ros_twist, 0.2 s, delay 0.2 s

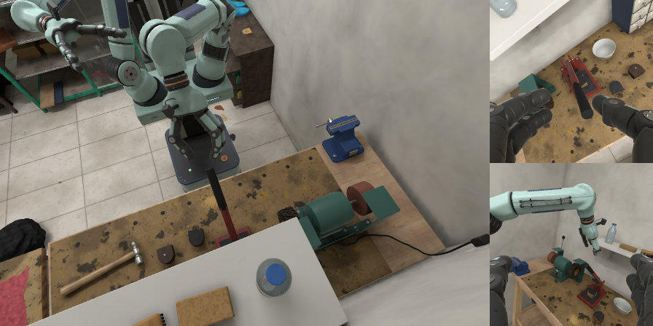R 337 -202 571, 76 65 -7, 65 -75 13, 152, tips 0 -92 177, 15 90 178, -15 90 178. L 753 -15 476, 61 0 -79, -40 -86 -32, 55, tips 0 40 177, 15 -38 178, -15 -38 178. Camera 1141 -20 1081, -45 15 -88, 36 93 -3

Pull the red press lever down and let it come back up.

finished: true
